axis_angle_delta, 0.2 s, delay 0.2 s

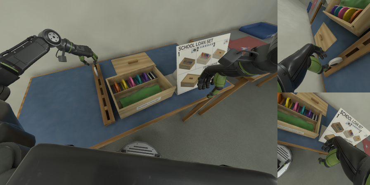R 344 -231 227, -21 -6 -98, 95 20 -22, 34, tips 15 23 124, 21 71 125, 4 71 125, -13 72 122, -28 74 109. L 580 381 135, 26 13 -96, -50 86 -1, 25, tips 15 -27 124, 24 -67 125, 6 -67 125, -10 -40 66, -21 -39 60. Base. Camera 95 8 519, 59 6 -81, 11 -99 0

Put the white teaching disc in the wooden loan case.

right position: 0.0 0.0 0.0; gripper: 3.4; thumb: 0.0 0.0 0.0; index: 0.0 0.0 0.0; middle: 0.0 0.0 0.0; ring: 0.0 0.0 0.0; little: 0.0 0.0 0.0
left position: 0.4 -0.2 -4.7; rotation: -0.51 -0.85 0.13 0.1; gripper: 1.7; thumb: 0.0 -0.5 0.0; index: -0.1 0.3 0.0; middle: 0.0 0.3 -0.1; ring: -0.1 0.0 0.0; little: 0.0 0.0 0.0
base: 0.0 0.0 0.0
